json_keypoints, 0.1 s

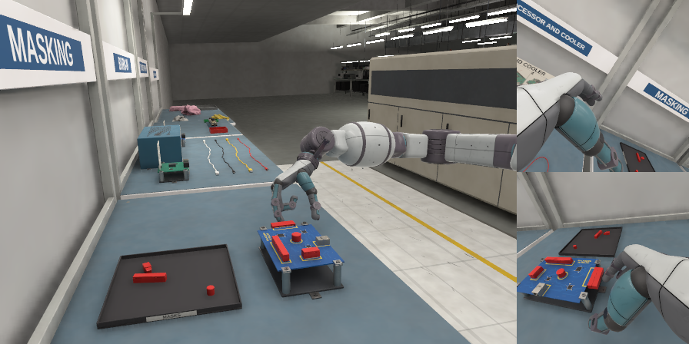R 532 -639 62, 17 63 -76, 96 -29 -3, 49, tips 21 10 153, 24 105 155, 9 54 93. L 714 39 357, 18 -92 -34, -96 -10 -26, 119, tips 21 14 152, 30 -130 154, 6 -130 154. Base. Camera 1048 141 434, -45 -86 -26, -88 47 -3
{"right": {"points": [511.9, -713.7, 153.8, 498.6, -628.7, 63.2, 565.1, -648.7, 61.3], "thumb": [21.4, 9.7, 153.4], "index": [23.7, 105.1, 155.3], "middle": [8.9, 53.9, 92.8]}, "left": {"points": [691.4, 149.8, 398.0, 646.7, 32.5, 339.0, 780.4, 46.0, 374.8], "thumb": [21.4, 13.5, 151.9], "index": [29.9, -129.6, 153.6], "middle": [5.8, -130.1, 154.5]}, "base": [0.0, 0.0, 0.000]}

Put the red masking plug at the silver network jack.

{"right": {"points": [512.2, -714.6, 153.8, 498.3, -629.6, 63.3, 565.0, -649.0, 61.5], "thumb": [21.4, 9.6, 153.4], "index": [21.6, 106.2, 154.7], "middle": [8.9, 54.0, 92.4]}, "left": {"points": [691.0, 149.6, 398.2, 646.4, 32.3, 339.2, 780.0, 45.8, 375.1]}, "base": [-0.2, -0.3, -0.001]}
